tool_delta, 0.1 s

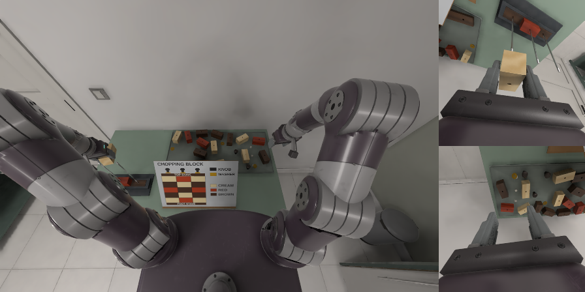R 267 586 432, -5 96 29, -99 0 -16, 56. L -481 571 352, -13 94 30, -96 -4 -28, 44. Base. Head 0 54. Camera 941, 0 81 58, 100 0 0

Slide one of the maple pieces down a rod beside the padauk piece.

R500500500500500500499 L501499506500497500490 B500500500 E501500
